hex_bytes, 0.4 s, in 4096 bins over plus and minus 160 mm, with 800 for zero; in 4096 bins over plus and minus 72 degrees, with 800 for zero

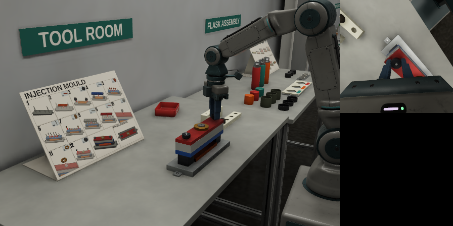R 167 437 1268, 0 100 0, 35 -1 -94, 25. Base. Camera 566, 0 32 95, 100 0 0

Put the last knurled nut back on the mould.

7FE7FE8047FF7F4CBECCA800800800
